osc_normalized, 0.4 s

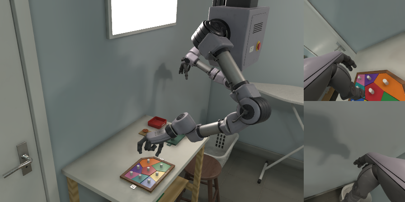R 479 -387 1079, 6 1 -100, 78 -62 4, 96, tips 15 -12 123, 26 105 124, 5 106 125, -16 106 122, -40 102 103. L 184 402 966, 19 20 -96, -75 -60 -27, 64, tips 15 -8 125, 24 -86 126, 5 -86 125, -11 -40 66, -27 -38 59. Base. Camera -421 1203 1671, 55 -73 -41, -80 -61 2

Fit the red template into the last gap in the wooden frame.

[0.000, 0.000, 0.000, 0.000, 0.000, 0.000, -1.00, 0.000, 0.000, 0.000, 0.000, 0.000, 0.000, 0.000, 0.000, 0.000, 0.000, 0.000, 0.000, 0.000, 0.000, 0.000, 0.000, -0.005, 0.254, 0.233, -0.274, 0.204, -1.00, 0.000, 0.085, -0.005, 0.008, -0.076, 0.001, 0.000, -0.090, 0.001, 0.000, 0.000, 0.000, 0.000, 0.000, 0.000, 0.000, 0.000, 0.000]
